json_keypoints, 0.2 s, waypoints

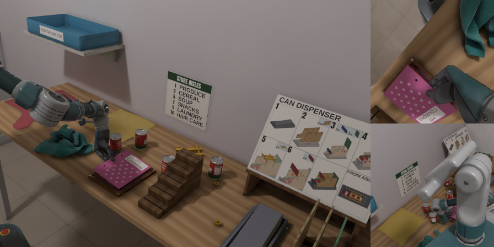R 492 -370 46, 16 -83 -53, -28 48 -83, 0, tips 16 38 124, 22 54 127, 4 51 125, -13 49 122, -27 49 109. Base. Camera -95 -1371 861, 63 62 -47, 74 -67 10
{"arm": {"points": [473.4, -270.2, 109.3, 495.2, -375.1, 54.3, 489.7, -365.6, 37.6], "thumb": [16.4, 38.2, 124.3], "index": [22.0, 53.5, 126.5], "middle": [3.9, 51.1, 125.4], "ring": [-13.4, 49.1, 122.5], "little": [-27.1, 48.5, 108.5]}, "base": [0.0, 0.0, 0.000]}

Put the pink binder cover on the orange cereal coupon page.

{"arm": {"points": [474.0, -271.1, 107.3, 495.2, -375.6, 51.3, 489.7, -365.9, 34.7], "thumb": [15.6, 55.6, 117.2], "index": [20.0, 38.0, 120.1], "middle": [4.3, 46.9, 123.1], "ring": [-12.6, 47.7, 122.0], "little": [-27.5, 47.9, 108.9]}}
